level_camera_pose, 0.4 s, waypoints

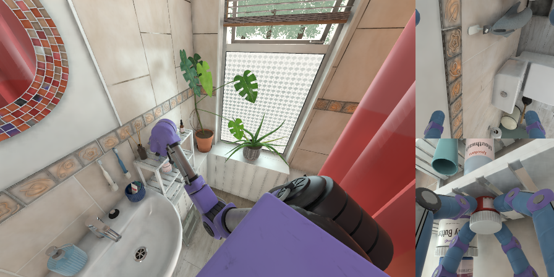R -265 520 615, -32 80 50, -90 -42 10, 37, tips 0 -27 177, 29 0 178, 1 30 177, -27 -1 177. L -497 217 -98, -39 90 20, 84 26 48, 195, tips 0 110 179, 110 0 179, 0 -110 179, -110 0 179. Head -43 35. Camera 971, 0 58 81, 100 0 0
R434630404468580550410458510037t500500500i500500500m500500500r500500500 L376554226461590520584526548195t500500500i500500500m500500500r500500500 E500500

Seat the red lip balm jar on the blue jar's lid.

R436620404467580550410457509023t500509495i483498492m499488495r514501493
